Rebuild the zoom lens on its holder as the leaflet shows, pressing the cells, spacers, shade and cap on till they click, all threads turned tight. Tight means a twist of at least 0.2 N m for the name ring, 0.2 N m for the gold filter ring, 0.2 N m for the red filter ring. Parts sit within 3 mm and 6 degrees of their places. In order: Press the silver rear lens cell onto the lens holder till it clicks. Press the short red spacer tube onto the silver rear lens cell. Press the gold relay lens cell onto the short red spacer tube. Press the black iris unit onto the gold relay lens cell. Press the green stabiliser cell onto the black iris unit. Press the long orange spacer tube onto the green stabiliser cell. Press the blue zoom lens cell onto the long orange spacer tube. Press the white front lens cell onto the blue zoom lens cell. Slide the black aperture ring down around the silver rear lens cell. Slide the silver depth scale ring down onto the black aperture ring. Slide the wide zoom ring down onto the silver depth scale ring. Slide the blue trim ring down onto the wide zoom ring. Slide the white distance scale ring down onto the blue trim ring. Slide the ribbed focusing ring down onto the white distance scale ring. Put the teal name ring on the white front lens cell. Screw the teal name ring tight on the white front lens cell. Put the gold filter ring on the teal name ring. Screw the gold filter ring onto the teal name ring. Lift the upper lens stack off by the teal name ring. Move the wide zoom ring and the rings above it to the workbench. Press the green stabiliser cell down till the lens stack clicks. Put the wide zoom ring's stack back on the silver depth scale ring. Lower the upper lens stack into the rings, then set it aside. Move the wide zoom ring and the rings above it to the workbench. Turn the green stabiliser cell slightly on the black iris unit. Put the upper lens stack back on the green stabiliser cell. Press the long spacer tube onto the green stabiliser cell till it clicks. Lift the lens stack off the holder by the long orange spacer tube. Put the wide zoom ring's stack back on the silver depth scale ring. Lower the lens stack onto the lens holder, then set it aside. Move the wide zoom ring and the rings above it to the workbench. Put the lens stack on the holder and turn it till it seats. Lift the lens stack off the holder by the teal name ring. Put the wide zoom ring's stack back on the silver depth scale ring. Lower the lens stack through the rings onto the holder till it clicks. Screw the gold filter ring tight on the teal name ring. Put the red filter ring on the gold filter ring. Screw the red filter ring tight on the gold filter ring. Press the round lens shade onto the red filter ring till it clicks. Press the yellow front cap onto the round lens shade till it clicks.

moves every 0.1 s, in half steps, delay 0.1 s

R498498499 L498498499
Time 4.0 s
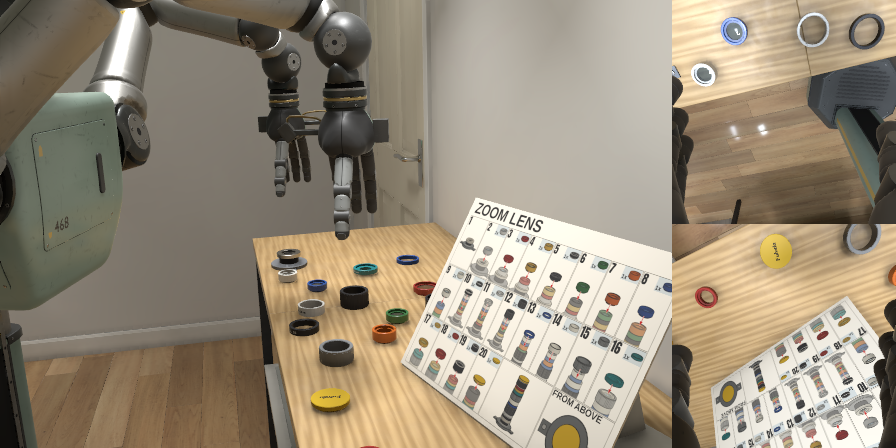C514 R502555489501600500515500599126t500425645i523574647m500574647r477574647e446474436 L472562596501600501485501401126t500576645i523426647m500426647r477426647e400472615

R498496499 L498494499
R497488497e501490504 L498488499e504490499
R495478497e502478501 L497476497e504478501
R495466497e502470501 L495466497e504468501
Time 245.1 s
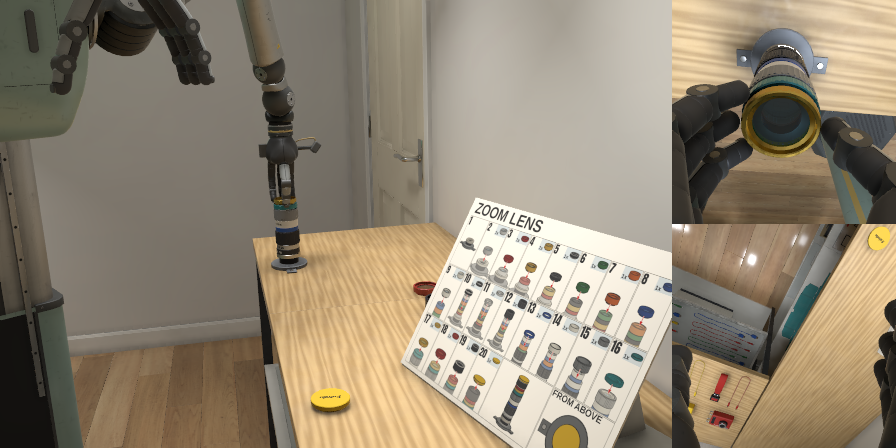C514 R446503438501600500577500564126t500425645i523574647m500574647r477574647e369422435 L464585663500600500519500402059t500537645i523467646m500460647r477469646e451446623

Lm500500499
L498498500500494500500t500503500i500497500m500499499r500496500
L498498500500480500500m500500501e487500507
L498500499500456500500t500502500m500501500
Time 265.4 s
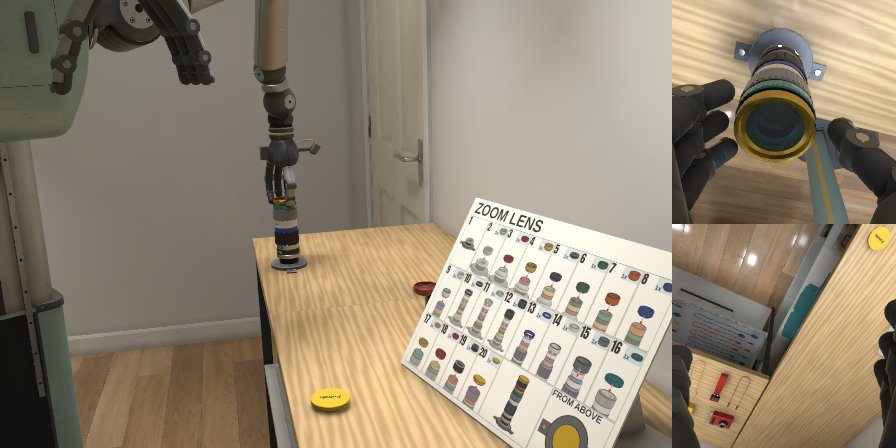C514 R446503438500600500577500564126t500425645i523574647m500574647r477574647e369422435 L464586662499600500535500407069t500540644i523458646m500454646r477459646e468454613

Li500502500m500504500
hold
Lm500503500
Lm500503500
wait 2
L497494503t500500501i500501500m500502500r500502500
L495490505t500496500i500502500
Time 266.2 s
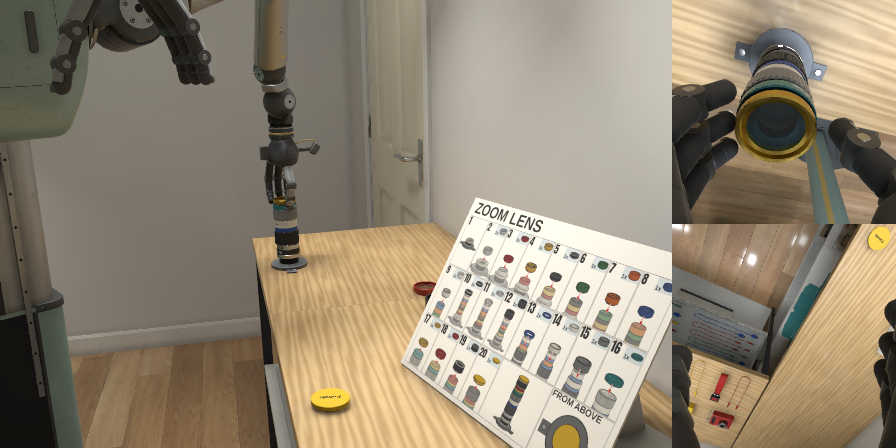C514 R446502438501600500577500564126t500425645i523574647m500574647r477574647e369422435 L464586662499600500535500407064t500541644i523460646m500459646r477460646e468454613

Lt500499500i500501500
Lt500496500i500504500m500504500r500504500
Lt500493500i500507500m500507500r500507500
Lt500490500i500510500m500510500r500510500
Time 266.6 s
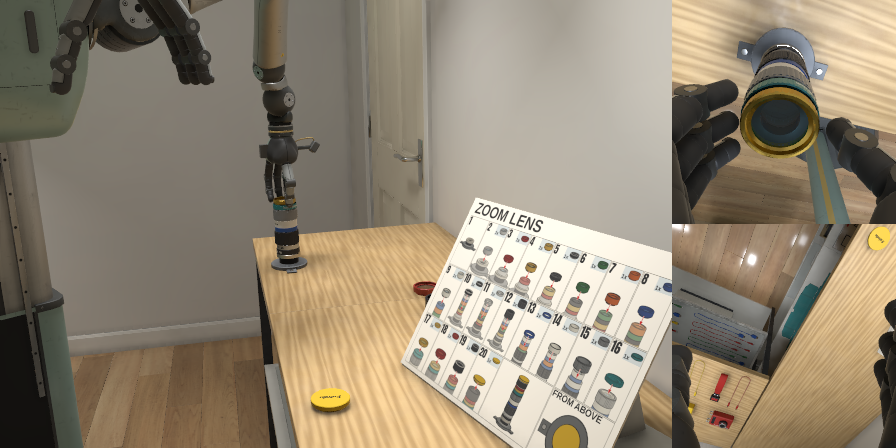C514 R446503438501600500577500564126t500425645i523574647m500574647r477574647e369422435 L463585663499600500535500406060t500539645i523462646m500461646r477462646e468454613

Lt500489500i500511500m500512500r500511500
Lt500495499i500501500m500502500r500501500
Lt500489497i500502499m500507498r500502499
Lt500482494i500504498m500511497r500504498
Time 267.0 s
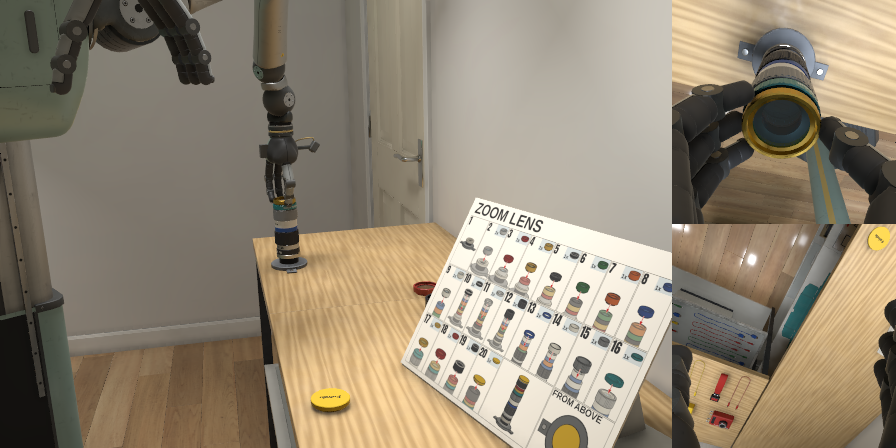C514 R446502438501600500577500564126t500425645i523574647m500574647r477574647e369422435 L463585663499600500535500407049t500532645i523472646m500466647r477471646e468454613

hold
Lt500481495i500510499m500519497r500509499
hold
Li500509499m500520496
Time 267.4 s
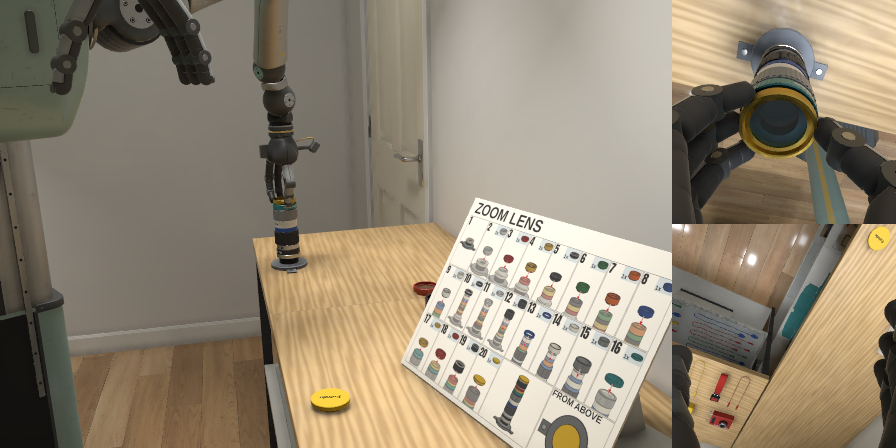C514 R446503438500600500577500564126t500425645i523574647m500574647r477574647e369422435 L463585663499600500535500406047t500529644i523473646m500464647r477473645e468454613

Lt500481494
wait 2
L496494501499500496500
L496492501499500494500
L496492501
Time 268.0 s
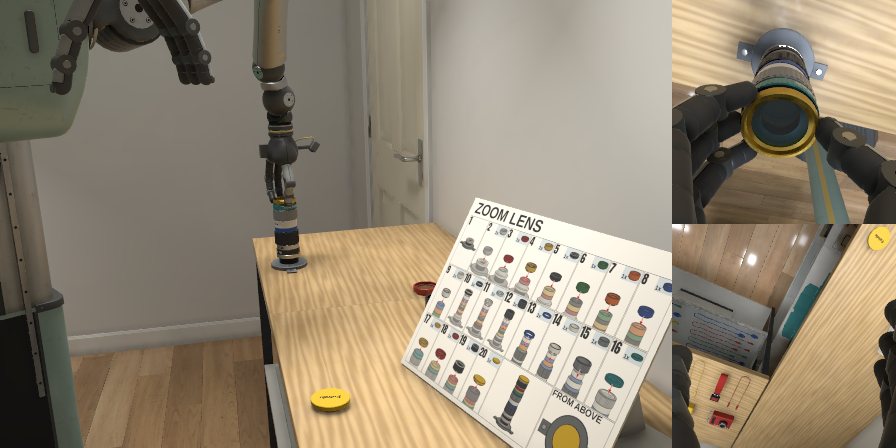C514 R446503438501600500577500564126t500425645i523574647m500574647r477574647e369422435 L463585663500600500535500406047t500530644i523474646m500465647r477474646e468454614

L496494499500500498500
hold
hold
L498498500504500501500
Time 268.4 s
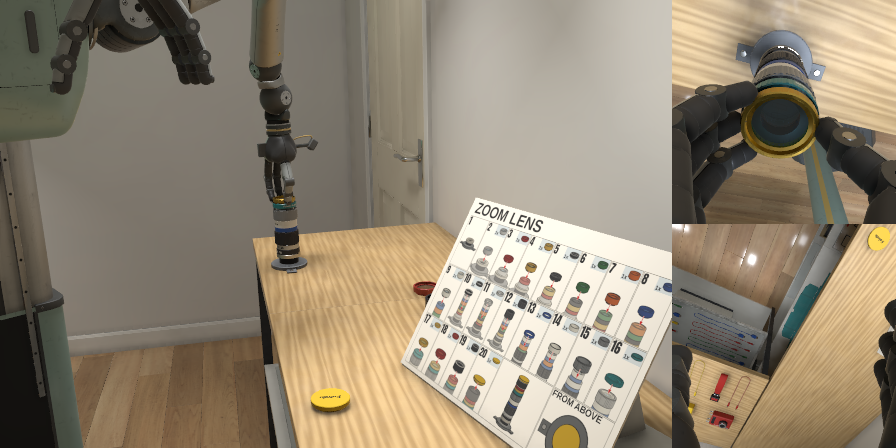C514 R446502438501600500577500564126t500425645i523574647m500574647r477574647e369422435 L463584663502600499535499406047t500530644i523474646m500465647r477474646e467453614

L498498500507500504500
L498496499
hold
hold
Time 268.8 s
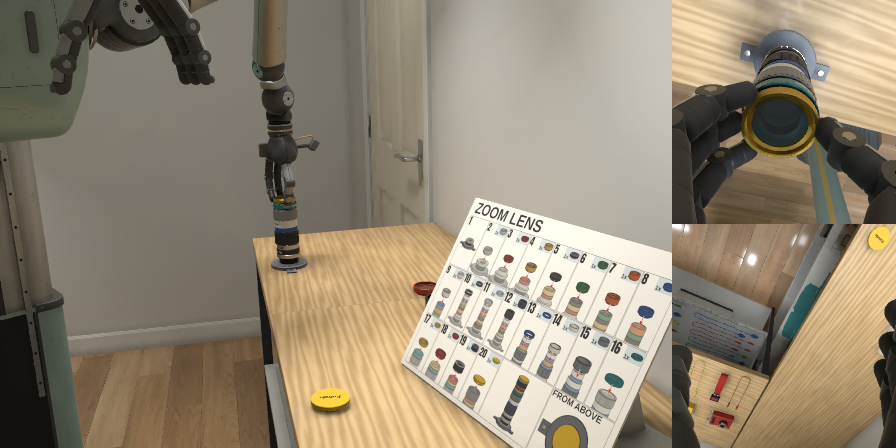C514 R446503438501600500577500564126t500425645i523574647m500574647r477574647e369422435 L463584663500600503535502406047t500530644i523474646m500465647r477474646e468452613

hold
L498498500499500502500
L498498500496500507500
hold
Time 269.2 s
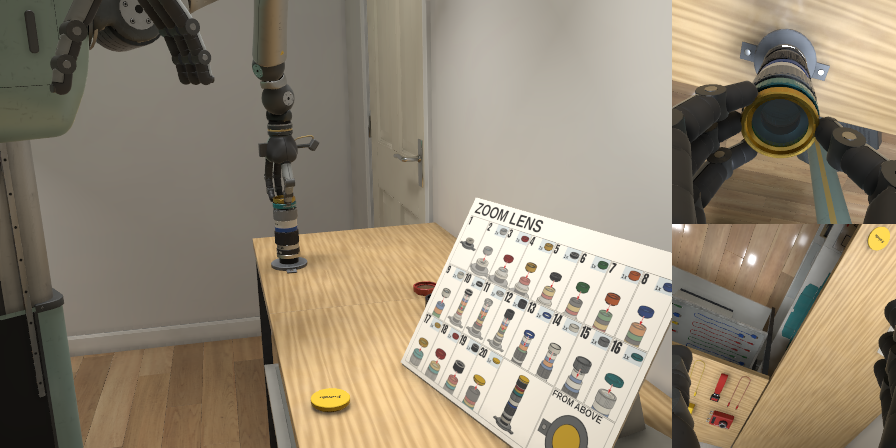C514 R446502438501600500577500564126t500425645i523574647m500574647r477574647e369422435 L463584663499600502535502406047t500530644i523474646m500465647r477474646e468453613

hold
L496496501
hold
hold
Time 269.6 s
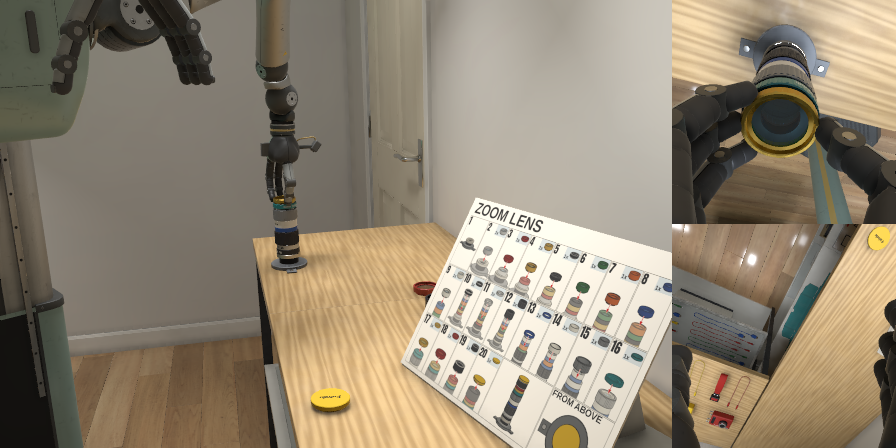C514 R446503438500600500577500564126t500425645i523574647m500574647r477574647e369422435 L463584663497600501535502406047t500530644i523474646m500465647r477474646e468453613

L496496501497500497500
L496496501493500496500
hold
hold
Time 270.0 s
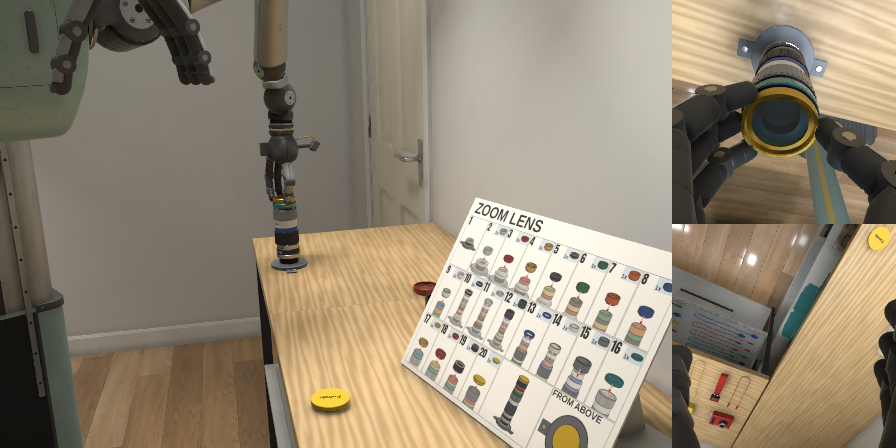C514 R446503438501600500577500564126t500425645i523574647m500574647r477574647e369422435 L463584663499600498535499406047t500530644i523474646m500465647r477474646e468454614

L498498499
hold
hold
L496496499504500499500
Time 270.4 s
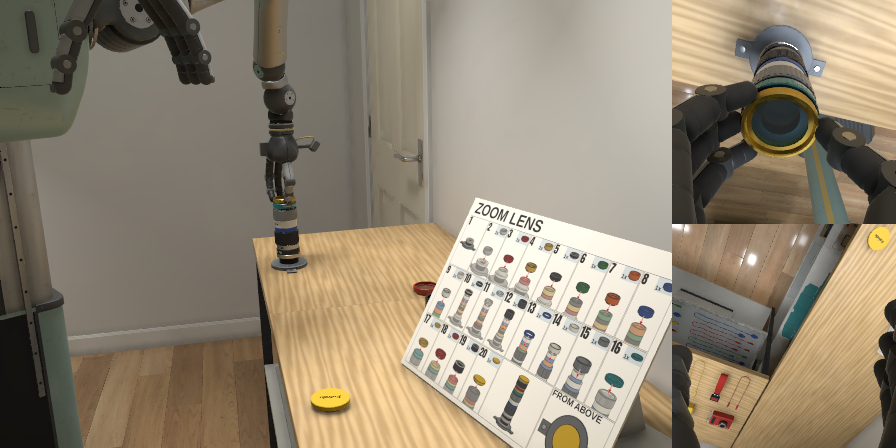C514 R446503438501600500577500564126t500425645i523574647m500574647r477574647e369422435 L463584663499600497535498406047t500530644i523474646m500465647r477474646e468454614

L496496501508500498500
L498498500
hold
L496502501
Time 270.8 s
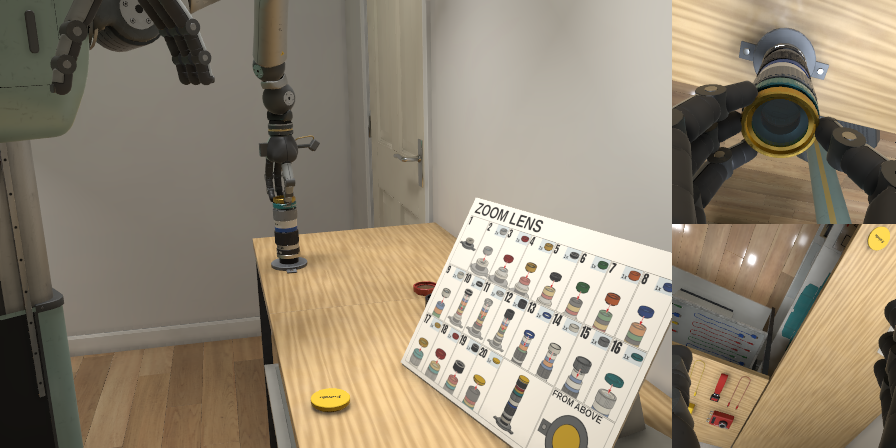C514 R446503438500600500577500564126t500425645i523574647m500574647r477574647e369422435 L463584663499600501535501406047t500530644i523474646m500465647r477474646e468453613

L496504501
L496506501
L498508500498500499500
L498510500500500500500
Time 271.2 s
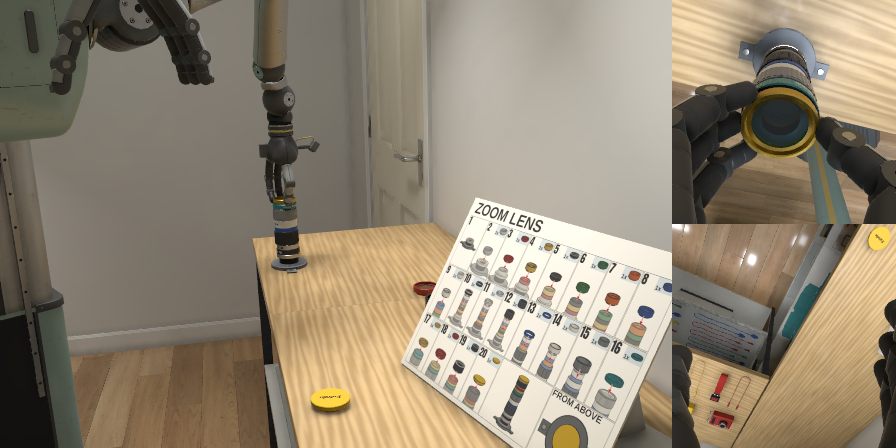C514 R446503438501600500577500564126t500425645i523574647m500574647r477574647e369422435 L463585663500600501535501406047t500530644i523474646m500465647r477474646e468454613

L496514501
hold
hold
L498510499
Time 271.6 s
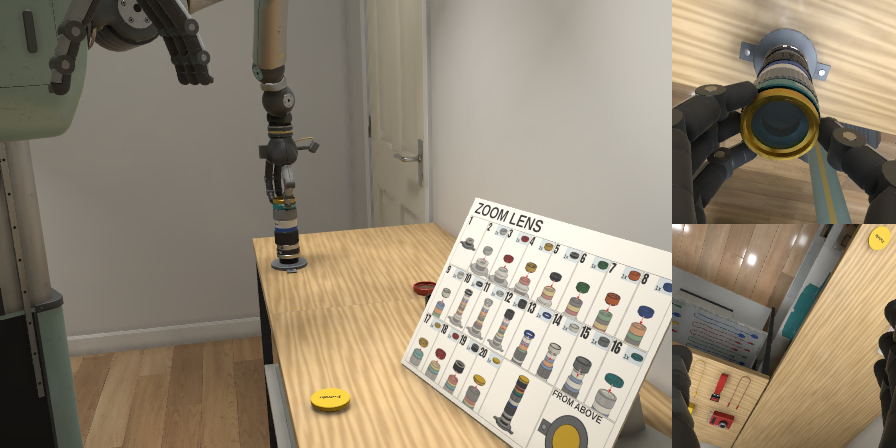C514 R446503437501600500577500564126t500425645i523574647m500574647r477574647e369422435 L463585663500600501535501406047t500530644i523474646m500465646r477475646e468455613

hold
hold
L498512499
L497514497
L497514497
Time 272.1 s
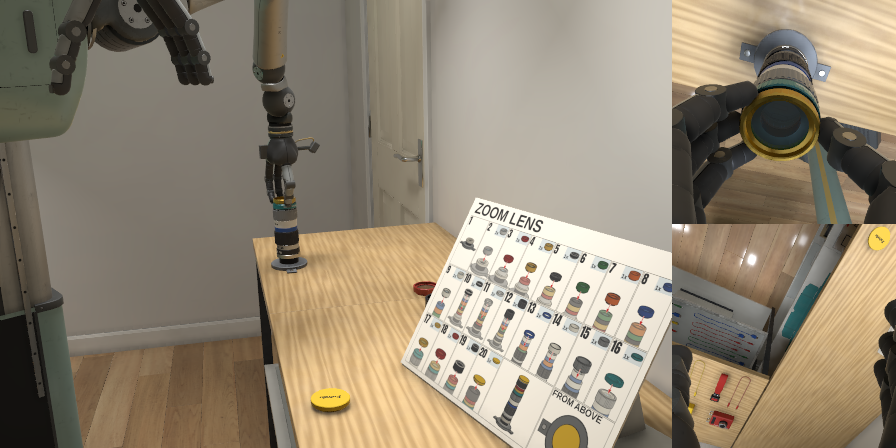C514 R446503438501600500577500564126t500425645i523574647m500574647r477574647e369423436 L463585663500600501535501406047t500530644i523474646m500465646r477475646e468455613

hold
hold
L497516497500500500500
hold
L497516497t500480494m500515497
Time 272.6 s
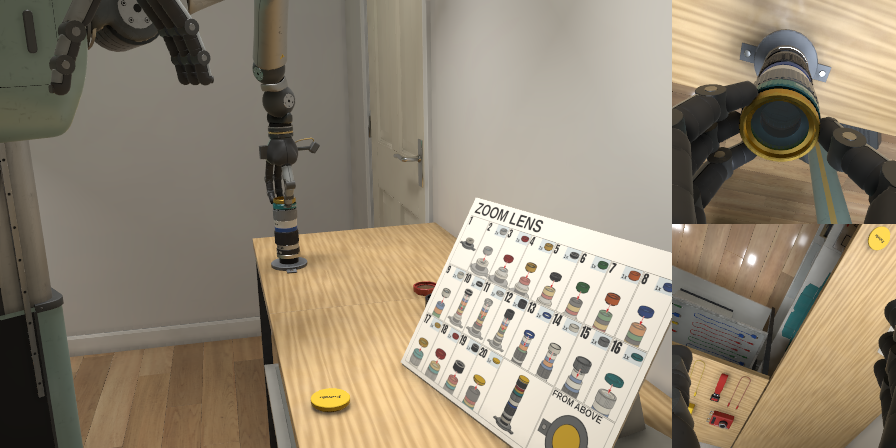C514 R446503438501600500577500564126t500425645i523574647m500574647r477574647e369422436 L463586663500600502535502406047t500530644i523474646m500465646r477475646e468455613

hold
hold
L498510499498500500500
L498506499496500499500
L498504499
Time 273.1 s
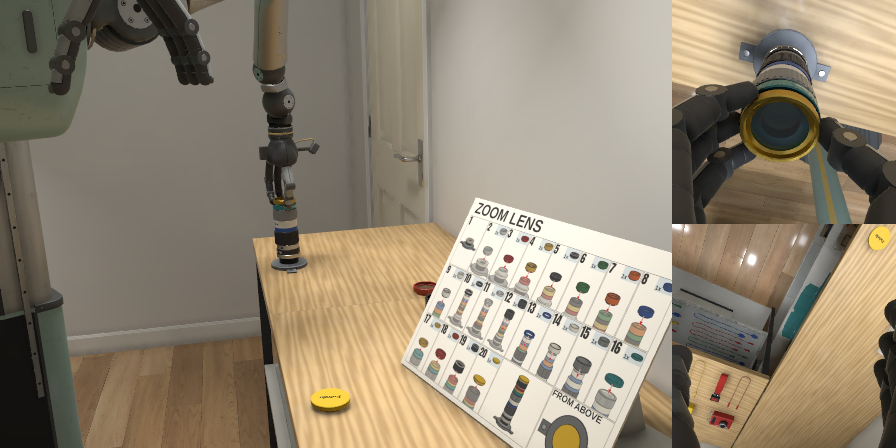C514 R446503437501600500577500564126t500425645i523574647m500574647r477574647e369422436 L463586663500600502535502406047t500530644i523474646m500465646r477475646e468455613

L498502499
hold
hold
L498498500500500500500
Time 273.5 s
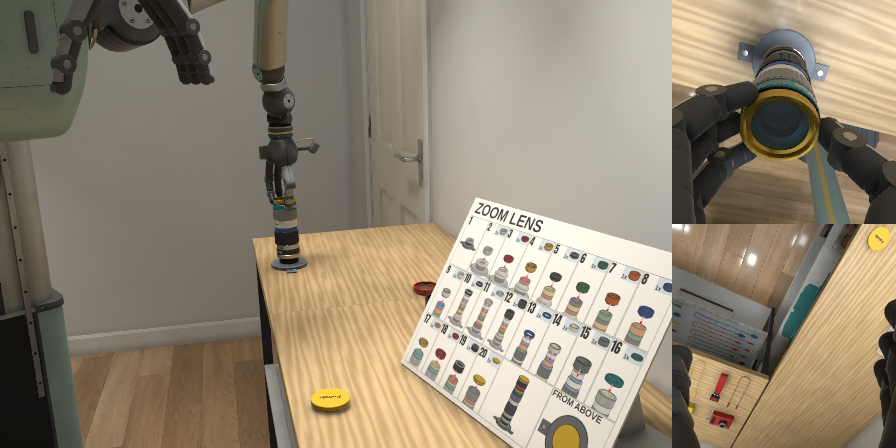C514 R446502438501600500577500564126t500425645i523574647m500574647r477574647e369423436 L463586663500600500535500406047t500530644i523474646m500465646r477475646e468455613

hold
hold
hold
hold
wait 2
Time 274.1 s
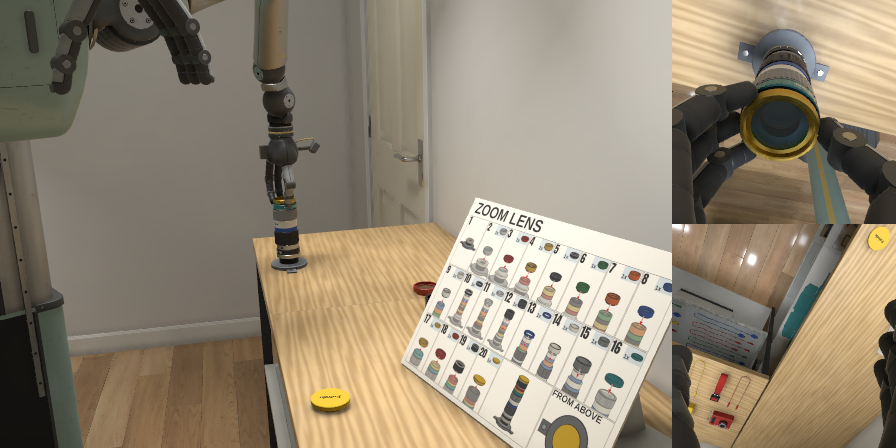C514 R446502438501600500577500564126t500425645i523574647m500574647r477574647e369422435 L463586663500600501535501406047t500530644i523474646m500465646r477475646e468455613

hold
Lt500485497i500505499m500511499r500504499
Lt500496499i500501500m500503500r500501500
L496500499t500501500i500499500m500499500r500499500
hold
Li500499500m500499500r500499500
Lt500501500i500499500r500499500
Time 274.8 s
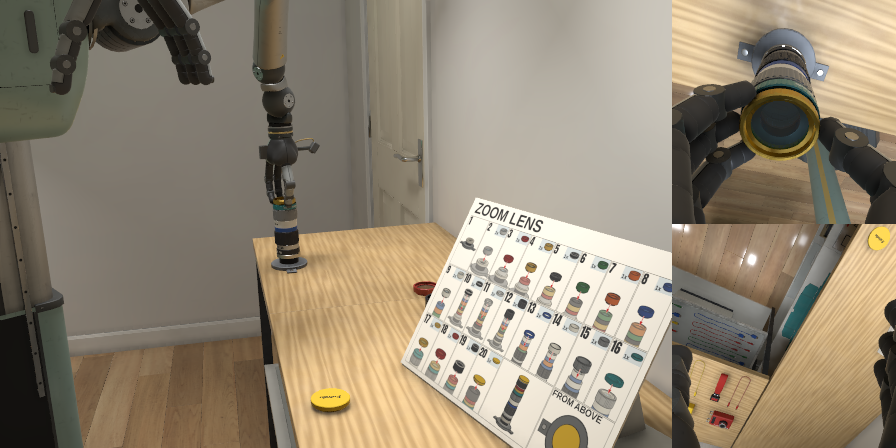C514 R446503438501600500577500564126t500425645i523574647m500574647r477574647e369422435 L463586663500600501535501406051t500532644i523472646m500463646r477473646e468455613

Lt500503500i500496500m500497500r500496500
Lt500508500i500489500m500493500r500489500
Lt500510500i500488500m500492500r500487500
Lt500507500i500492500m500495500r500491500
Lm500499500
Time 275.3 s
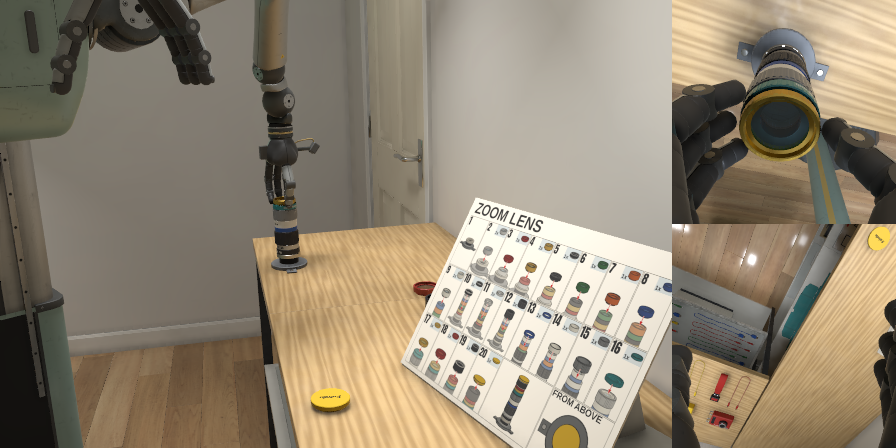C514 R446503438501600500577500564126t500425645i523574647m500574647r477574647e369422435 L463586663500600500535501406062t500538644i523464646m500458647r477465646e468455613

Lt500501501m500502500
Lm500503500r500500501
Lm500503500
Lm500503500
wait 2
L500494500t500499500i500501501m500502500r500501500
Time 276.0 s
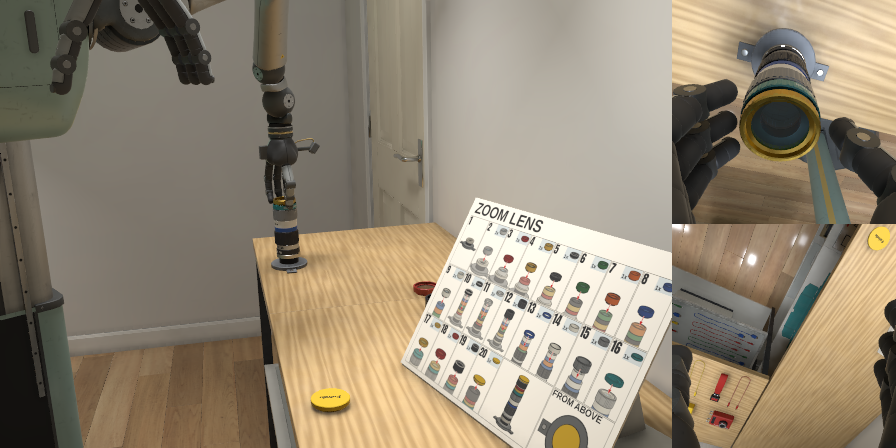C514 R446503438501600500577500564126t500425645i523574647m500574647r477574647e369422435 L463586663500600500535501406064t500541645i523461646m500460647r477461647e468455613

L500490502t500496500i500502501r500502500
L499490502t500499500i500501500
Lt500496500i500504500m500504500r500504500
L498498500t500493500i500507500m500507500r500507500
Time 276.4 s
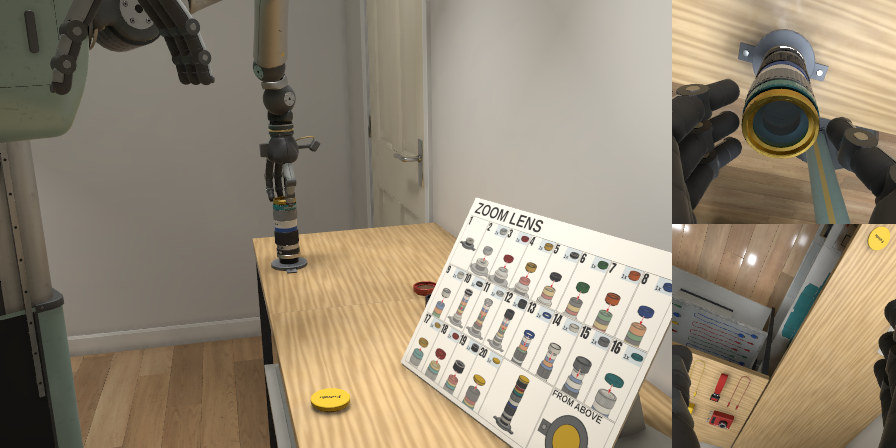C514 R446503438501600500577500564126t500425645i523574647m500574647r477574647e369422435 L464584663500600501535501406061t500539645i523462647m500461647r477462647e468454613

Lt500490500i500510500m500510500r500510500
Lt500489500i500511500m500511500r500507500
Lt500494498i500502499m500503499r500502499
Lt500488496i500503498m500507498r500504498
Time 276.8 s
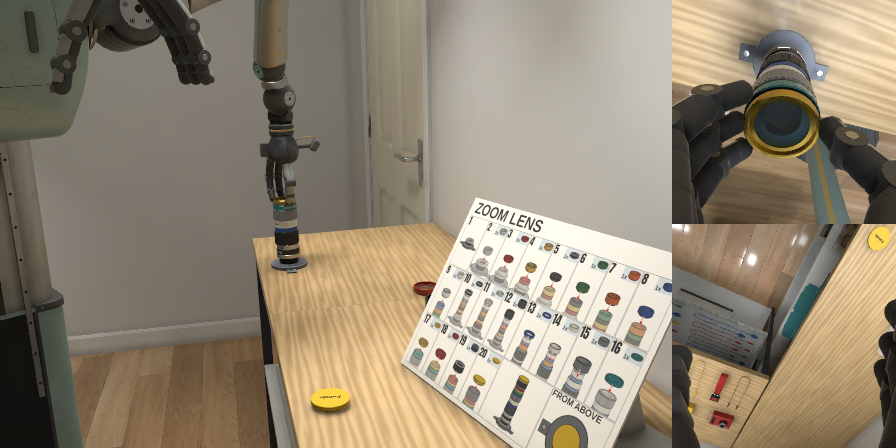C514 R446502438501600500577500564126t500425645i523574647m500574647r477574647e369422435 L464584663500600501535501406048t500532646i523472647m500466647r477471647e468454613

Lt500482494i500505498m500511497r500507498
Lm500513497r500507498
Lt500481495i500508499m500518497r500511498
Lm500519497
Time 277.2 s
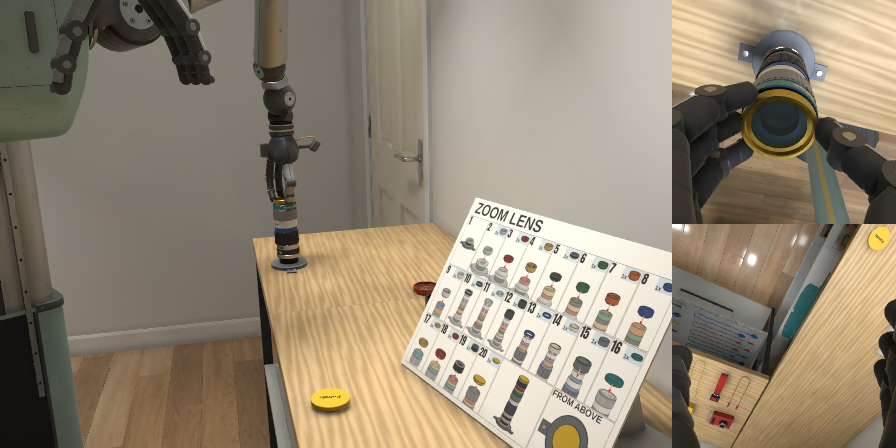C514 R446503438501600500577500564126t500425645i523574647m500574647r477574647e369422435 L464585663500600501535501406047t500530644i523474645m500465646r477471646e468454613

Lt500481495r500511498
Lt500480494
L496494499497500497500
L496490499499500494500
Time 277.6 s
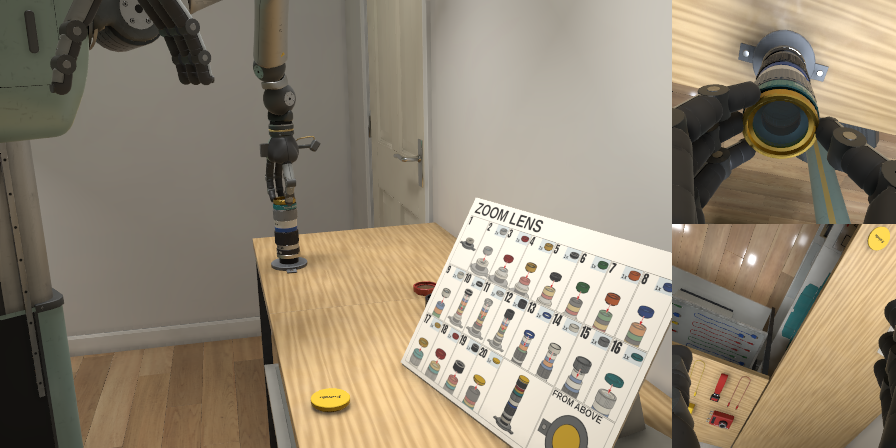C514 R446503438501600500577500564126t500425645i523574647m500574647r477574647e369422435 L464585663500600501535501406046t500530644i523476646m500466647r477473646e468454613

hold
L498496499500500498500
hold
hold
L498498499502500501500
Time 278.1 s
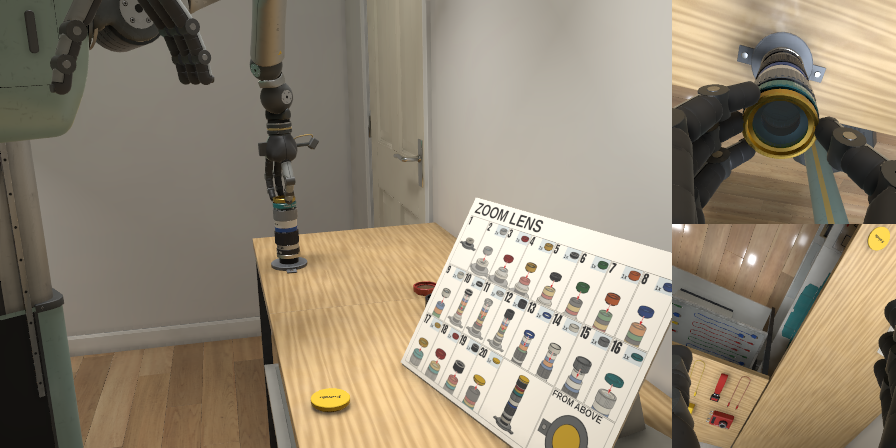C514 R446502438501600500577500564126t500425645i523574647m500574647r477574647e369422435 L464584663502600500535499406046t500530644i523475646m500466647r477473646e467453613

L498496499505500505500
hold
hold
hold
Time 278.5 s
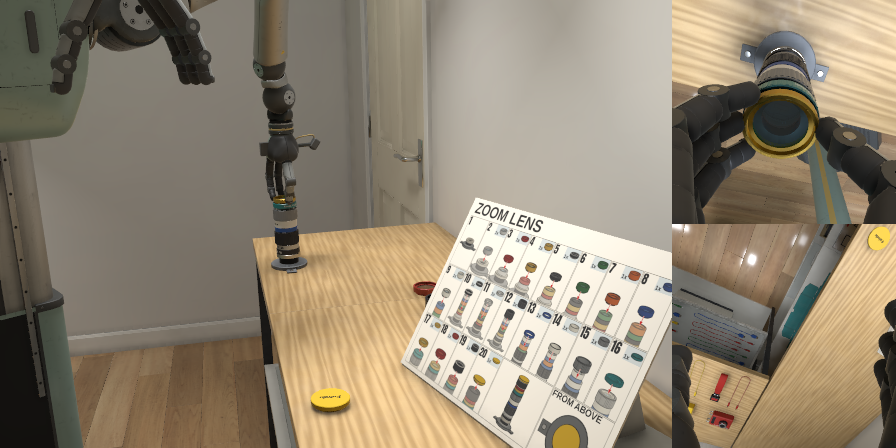C514 R446503438500600500577500564126t500425645i523574647m500574647r477574647e369422435 L464584663500600502535502406046t500530644i523475646m500466647r477473646e468452612

hold
L497498503499500502500
L499498502495500505500
L498496500497500505500
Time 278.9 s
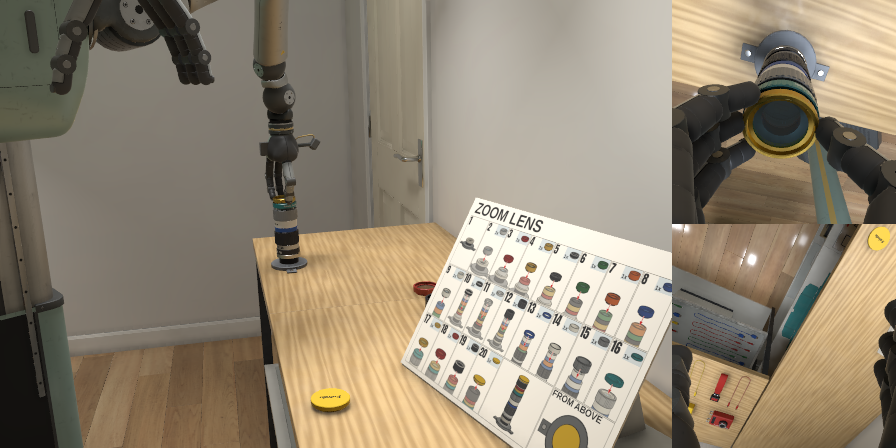C514 R446502438501600500577500564126t500425645i523574647m500574647r477574647e369422435 L464584663499600502535502406046t500530644i523475646m500466647r477473646e468453612

hold
L496496499
hold
hold
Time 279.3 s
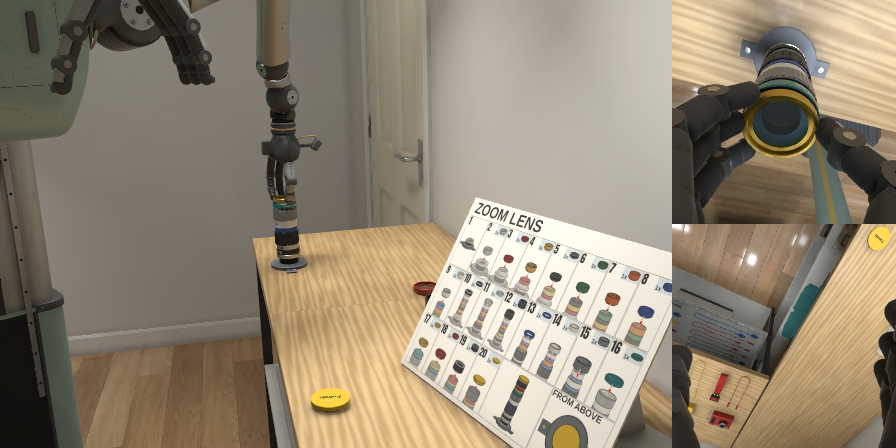C514 R446503438500600500577500564126t500425645i523574647m500574647r477574647e369422435 L464584663497600501535502406046t500530644i523475646m500466647r477473646e468453612

L496498501495500497500
L496498501493500496500
L498498500495500497500
L498496499
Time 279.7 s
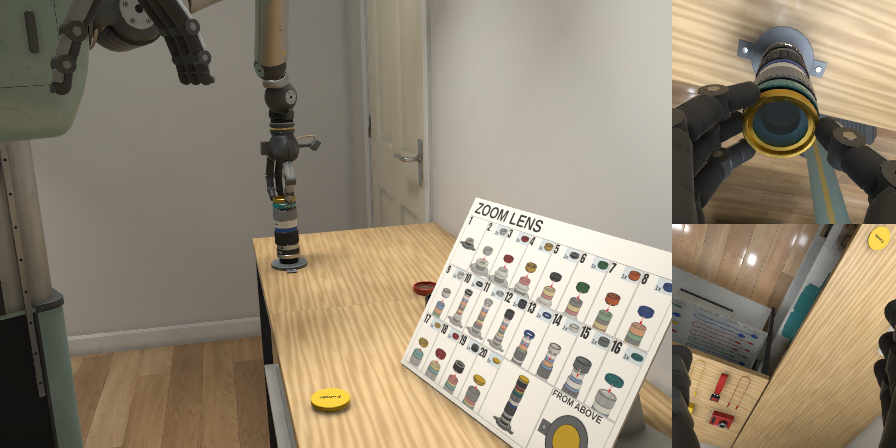C514 R446503438501600500577500564126t500425645i523574647m500574647r477574647e369422435 L464584663499600498535499406046t500530644i523475646m500466647r477473646e468454613

hold
hold
L496496499504500501500
L496498499506500501500
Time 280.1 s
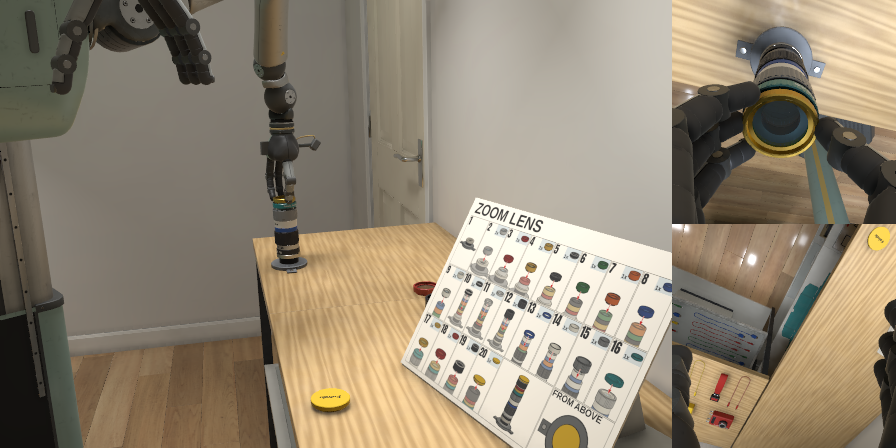C514 R446502438501600500577500564126t500425645i523574647m500574647r477574647e369423435 L464584663499600498535498406046t500530644i523475646m500466647r477473646e468454613

hold
L496500501
L497502503
L496504501
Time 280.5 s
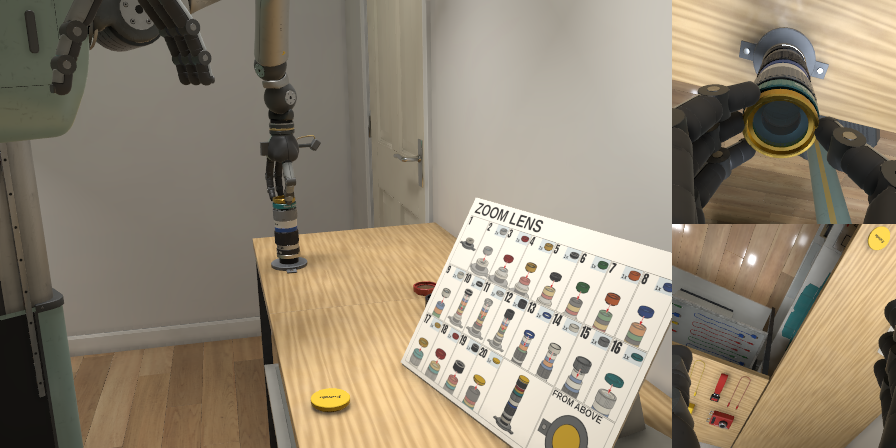C514 R446503438500600500577500564126t500425645i523574647m500574647r477574647e369422435 L464584663498600501535501406046t500530644i523475646m500466647r477473646e468453613

L496504501500500498500
L498508500
L498510500
L498512500
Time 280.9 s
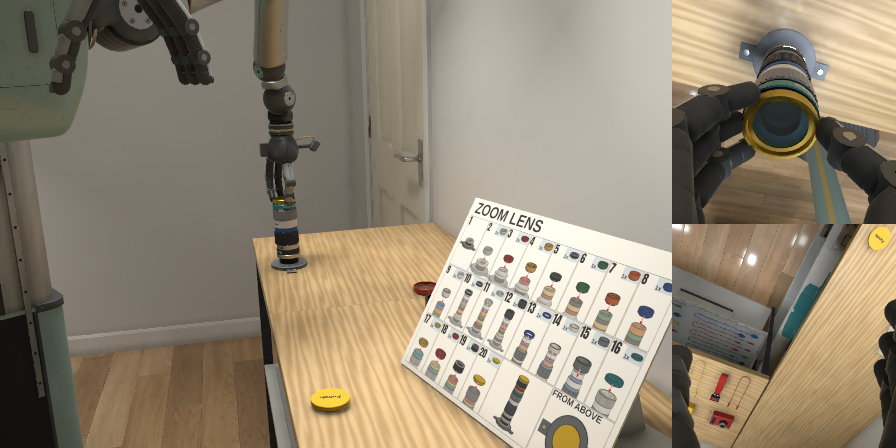C514 R446503438501600500577500564126t500425645i523574647m500574647r477574647e369422435 L464584663499600500535501406046t500530644i523476646m500466647r477473646e468454613

L498512499500500500500
L496512499
L496512499500500500500
hold
